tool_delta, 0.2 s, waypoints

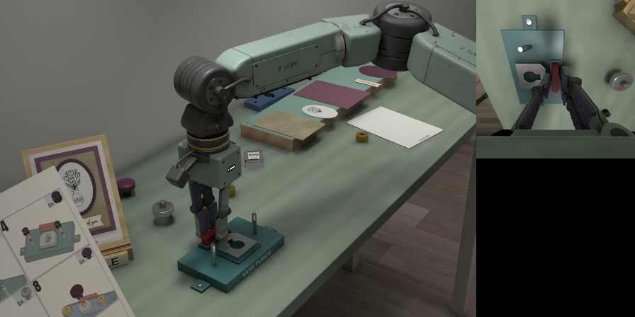R -65 613 889, 0 100 0, -78 0 62, 18. Base. Camera 660, -2 48 88, 100 4 0

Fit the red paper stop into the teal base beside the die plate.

R500500489500500500501 B500500500
